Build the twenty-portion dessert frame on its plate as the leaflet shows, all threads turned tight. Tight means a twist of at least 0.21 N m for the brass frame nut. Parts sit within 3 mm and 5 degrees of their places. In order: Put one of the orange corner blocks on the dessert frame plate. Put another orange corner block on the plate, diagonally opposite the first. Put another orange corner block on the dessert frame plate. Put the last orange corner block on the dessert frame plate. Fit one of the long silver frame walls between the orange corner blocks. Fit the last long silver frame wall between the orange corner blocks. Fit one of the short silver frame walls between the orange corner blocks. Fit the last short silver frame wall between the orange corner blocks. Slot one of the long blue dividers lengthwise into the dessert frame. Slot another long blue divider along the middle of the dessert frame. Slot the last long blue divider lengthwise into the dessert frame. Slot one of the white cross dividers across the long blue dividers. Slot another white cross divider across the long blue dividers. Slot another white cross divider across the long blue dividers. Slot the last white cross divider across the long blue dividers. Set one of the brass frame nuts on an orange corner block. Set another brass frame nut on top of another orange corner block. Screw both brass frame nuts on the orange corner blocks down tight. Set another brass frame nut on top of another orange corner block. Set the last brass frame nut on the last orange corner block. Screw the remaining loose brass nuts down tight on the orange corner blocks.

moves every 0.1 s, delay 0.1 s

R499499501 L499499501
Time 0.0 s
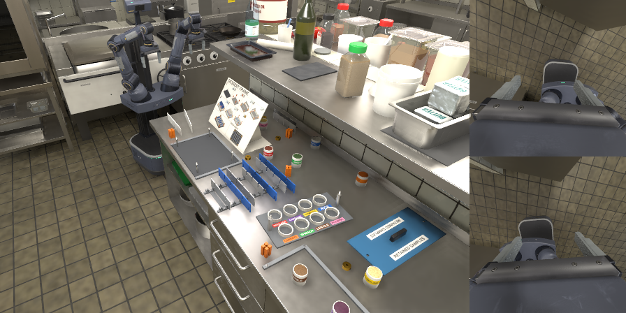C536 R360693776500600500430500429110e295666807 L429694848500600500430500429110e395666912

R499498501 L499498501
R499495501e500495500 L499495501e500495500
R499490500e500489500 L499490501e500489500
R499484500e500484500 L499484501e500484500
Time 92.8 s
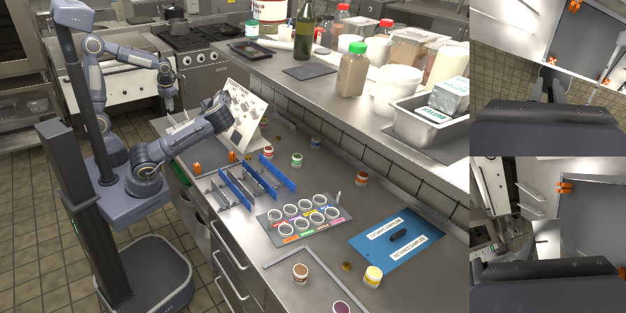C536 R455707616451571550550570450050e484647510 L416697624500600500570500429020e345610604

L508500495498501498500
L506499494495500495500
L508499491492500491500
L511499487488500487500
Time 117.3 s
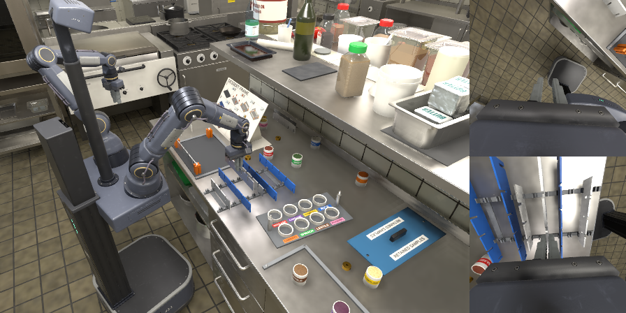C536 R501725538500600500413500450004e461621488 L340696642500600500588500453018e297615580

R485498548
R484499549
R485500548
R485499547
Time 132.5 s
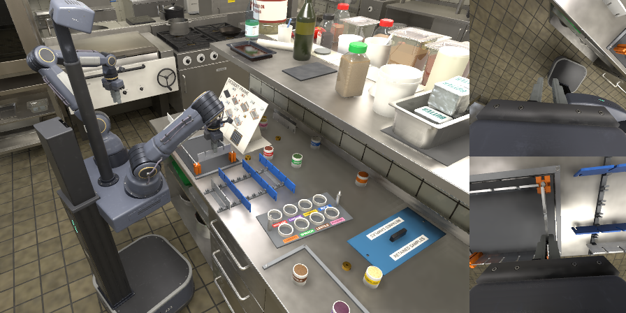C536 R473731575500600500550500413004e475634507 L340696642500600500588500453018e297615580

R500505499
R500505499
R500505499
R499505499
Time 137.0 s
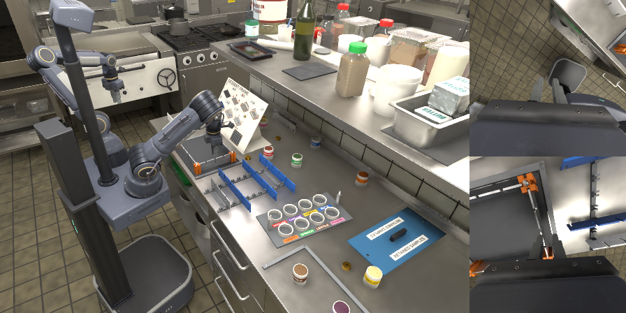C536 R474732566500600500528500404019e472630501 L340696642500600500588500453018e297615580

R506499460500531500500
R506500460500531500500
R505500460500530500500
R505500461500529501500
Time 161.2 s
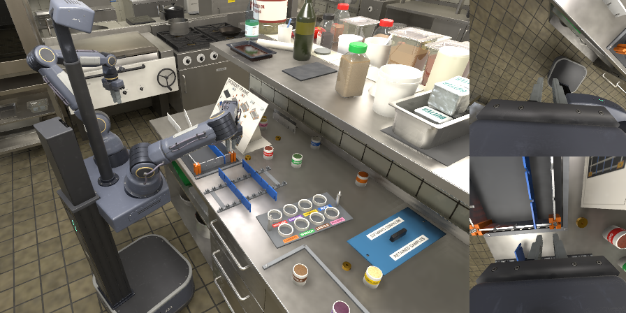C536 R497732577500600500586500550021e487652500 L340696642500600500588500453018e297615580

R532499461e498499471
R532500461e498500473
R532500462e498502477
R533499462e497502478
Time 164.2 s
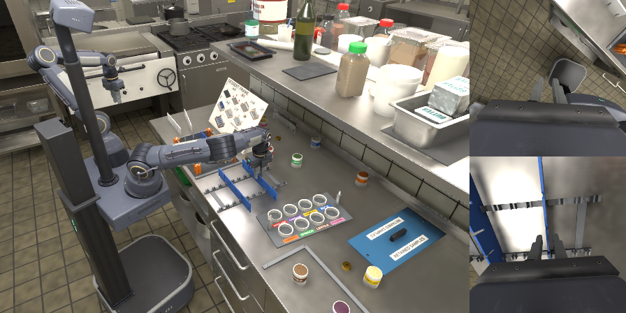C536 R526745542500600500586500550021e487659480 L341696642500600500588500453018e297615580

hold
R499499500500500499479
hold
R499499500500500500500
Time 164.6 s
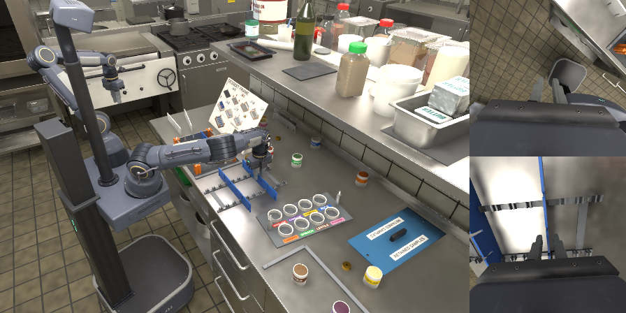C536 R526746542500600500586500550021e487659480 L341696642500600500588500453018e297615580

hold
hold
hold
hold
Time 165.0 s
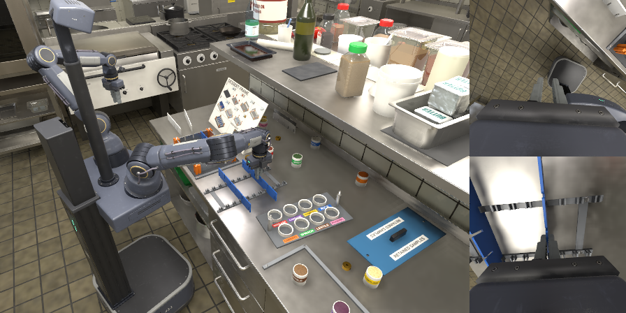C536 R526745542500600500586500550003e487659480 L341696642500600500588500453018e297615580

hold
R500490499e499499498
R500479499e497494497
R499467499
R497459501
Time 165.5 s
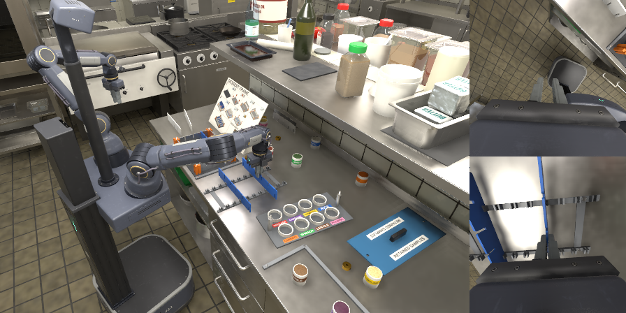C536 R526740542500600500587500550003e486656479 L341695642500600500588500453018e297615580

R488462510
R478469519
R468483528e497489512
R462494533e501495516
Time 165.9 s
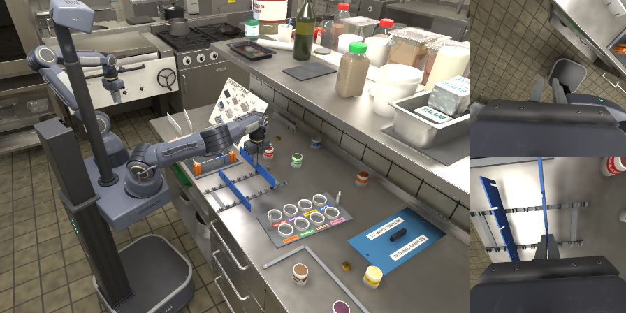C536 R520725548501600500587500550003e483648482 L341696642500600500588500453018e298615580

R458499535e502496520
R458499536e502496523
R458500535e503499525
R459500535
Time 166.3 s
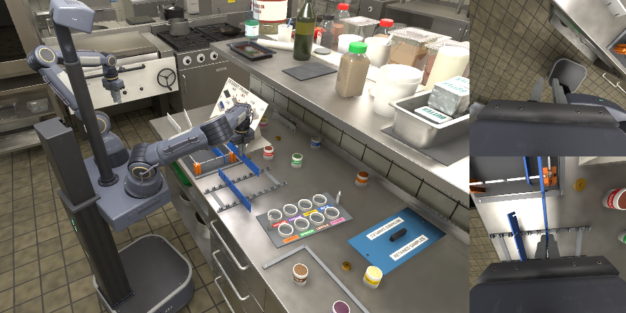C536 R502725564500600500587500550003e483646492 L341696642500600500588500453018e297615580

R458499536
R459499535
R458499535e500503535
R460499534e500506536
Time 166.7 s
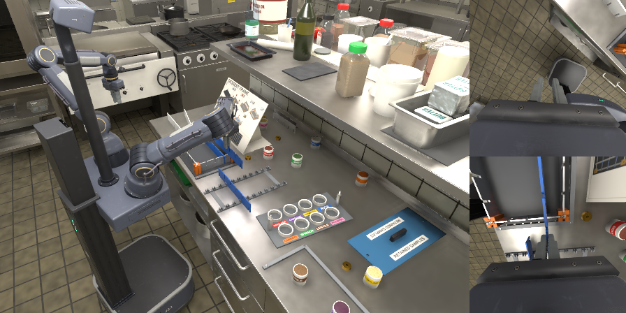C536 R484725580500600500587500550003e484646506 L341696642500600500588500453018e297615580

R459499535e497505538
R460499535e494504540
R462500533e492505539
R467500528e491505534
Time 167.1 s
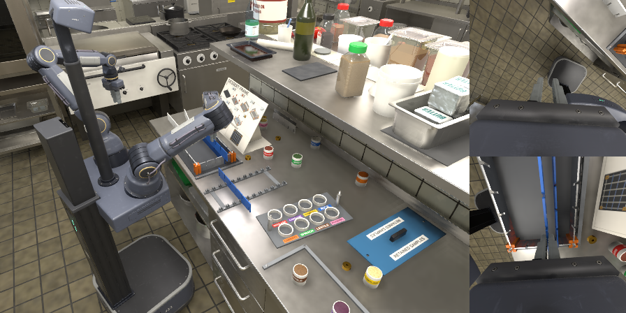C536 R467725595500600500586500550003e481648523 L340696642500600500588500453018e297615580

R474505521
R483510514
R491513507
R496513502
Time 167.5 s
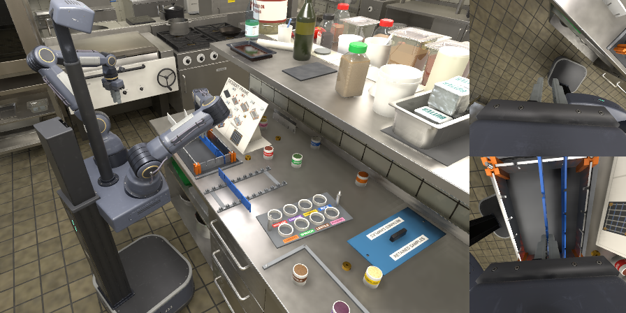C536 R457728604500600500587500550003e479651532 L340696642500600500588500453018e297615580

R499507499500500500500
R500502499
hold
hold
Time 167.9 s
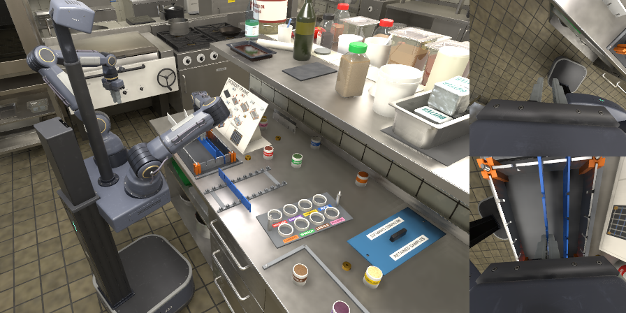C536 R456731605500600500587500550003e479652533 L340696642500600500588500453018e297615580

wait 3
R500499498
hold
R500499498
hold
hold
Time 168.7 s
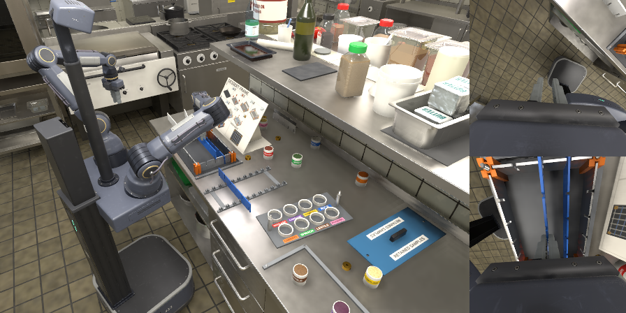C536 R456731604500600500587500550003e479652532 L340696642500600500588500453018e297615580

R500499499
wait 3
R500502499
R500504499
R499505499
R499505499
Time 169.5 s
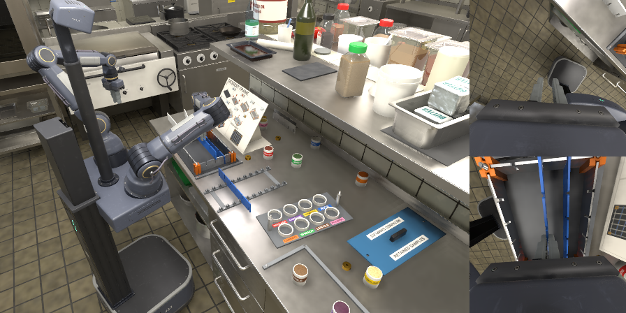C536 R457732604500600500587500550003e479652533 L340696642500600500588500453018e297615580

R500505499
R500505499
R500505499
R500505499
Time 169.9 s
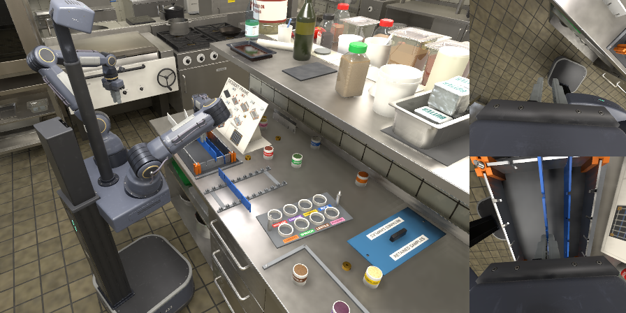C536 R457735604500600500587500550003e480653534 L340696642500600500588500453018e297615580

R499505499
R499504499
R500504499
R500505499
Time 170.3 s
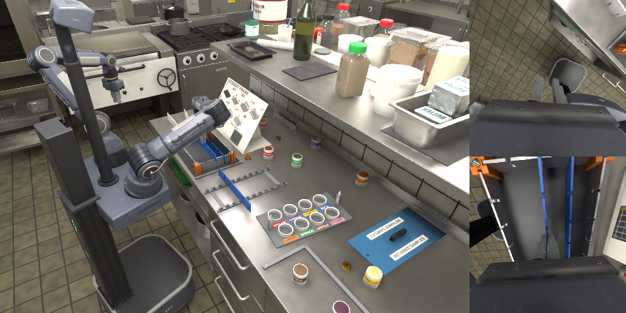C536 R456737605500600500587500550003e480654534 L340696642500600500588500453018e297615580

R500505499e503507501
R500505499
R500505498
R500505498
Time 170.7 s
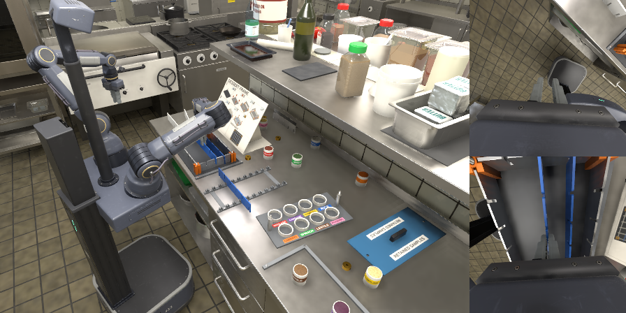C536 R456740605500600500587500550003e481657534 L340696642500600500588500453018e297615580

R500505499
R500505499
R500505499
R499504499
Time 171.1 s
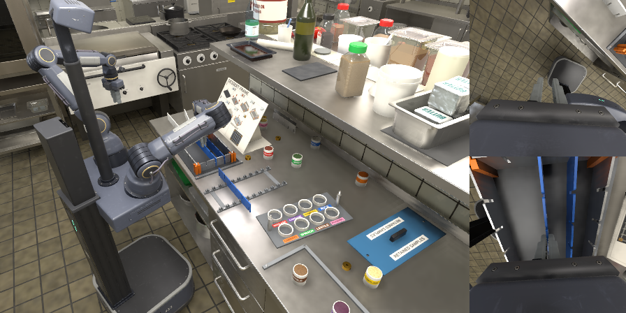C536 R457742604500600500587500550003e481658535 L340696642500600500588500453018e297615580

R499504499
R500504499
R500503499
hold
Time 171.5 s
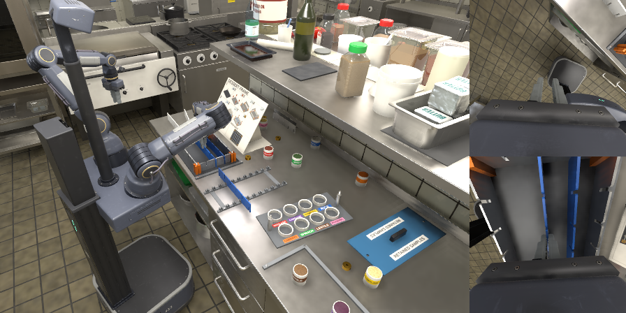C536 R456744604500600500586500550003e481658535 L340696642500600500588500453018e297615580

hold
R500499499
hold
hold
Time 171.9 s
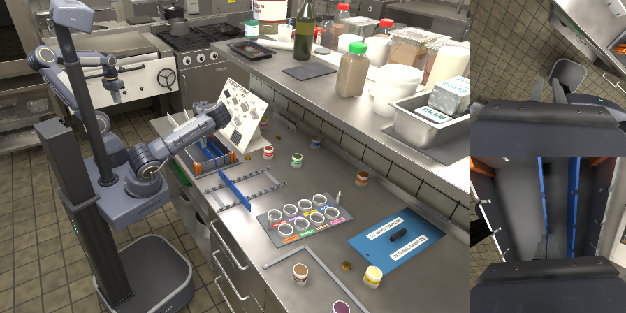C536 R456744605500600500587500550003e481658535 L341696642500600500588500453018e297615580

hold
R500500499500500500515
hold
hold
hold
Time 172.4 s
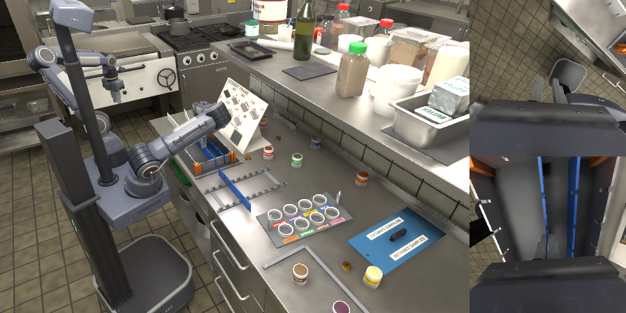C536 R456744605500600500586500550011e481658535 L340696642500600500588500453018e297615580

hold
hold
R499498499
R499492499
R500485498500500500503
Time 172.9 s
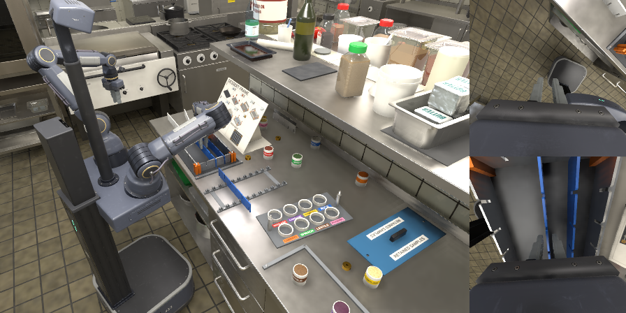C536 R456743605500600500587500550018e481657535 L340696642500600500588500453018e297615580

R502476495
R505469490
R512475476e505485472
R519489462500500500503e509488460
